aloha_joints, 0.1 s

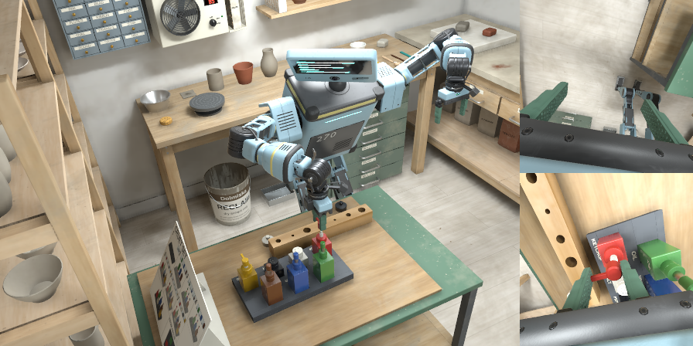R joints -35 132 64 86 108 -85 -53, 563 -331 174, 0 1 -100, 100 -6 0, 42. L joints 20 117 29 121 123 -92 40, 368 364 278, 0 0 -100, 0 -100 0, 110. Torso joints 390. Base. Camera 1616 -870 1238, -77 26 -58, 38 92 -10
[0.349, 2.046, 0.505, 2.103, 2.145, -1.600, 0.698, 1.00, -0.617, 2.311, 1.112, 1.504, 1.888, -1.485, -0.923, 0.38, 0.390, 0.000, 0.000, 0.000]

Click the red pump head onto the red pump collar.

[0.351, 2.045, 0.504, 2.104, 2.145, -1.601, 0.698, 1.00, -0.624, 2.311, 1.111, 1.500, 1.880, -1.476, -0.966, 0.29, 0.390, 0.000, 0.000, 0.001]
